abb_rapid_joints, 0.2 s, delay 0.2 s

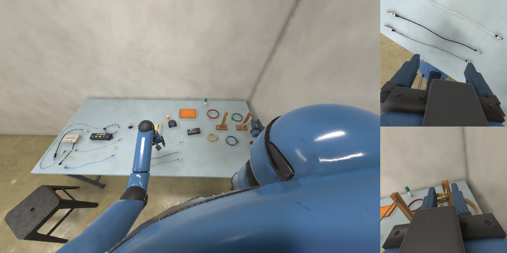R joints 74 8 71 100 -46 -101, 388 -700 223, 88 -47 0, -47 -88 -7, 32. L joints -26 25 80 0 -105 26, 532 -6 182, 0 0 -100, 0 -100 0, 94. Torso joints 808. Base. Camera 96 -33 925, 53 -27 -81, -45 -89 0
T_ROB_R: MoveAbsJ [73.7,8.3,71.1,100.1,-46.4,-100.5], vmax, fine, tool0;
T_ROB_R: g_MoveTo 32.0;
T_ROB_L: MoveAbsJ [-26.2,25.0,79.9,0.0,-104.9,26.3], vmax, fine, tool0;
T_ROB_L: g_MoveTo 94.0;
Set_torso [808.0];
Set_base [0.0,0.0,0.0];

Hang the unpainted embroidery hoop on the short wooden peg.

T_ROB_R: MoveAbsJ [72.2,10.1,68.9,101.0,-45.2,-101.5], vmax, fine, tool0;
T_ROB_R: g_MoveTo 0.0;
Set_base [0.0,-0.1,0.0];
